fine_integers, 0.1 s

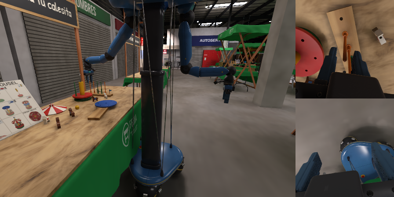R 42 -562 856, 0 0 -100, -98 18 0, 94. L 224 765 917, 0 0 -100, 91 -41 0, 30. Base. Camera -1096 -176 1168, 94 20 -28, 21 -98 1
4195,-56215,85645,20114,-24085,17,9400,22421,76478,91696,26402,17019,-9,2999,0,0,0

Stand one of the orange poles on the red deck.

4197,-56232,85611,20115,-24085,14,9400,22423,76482,90596,26417,17021,8,2999,18,5,-1
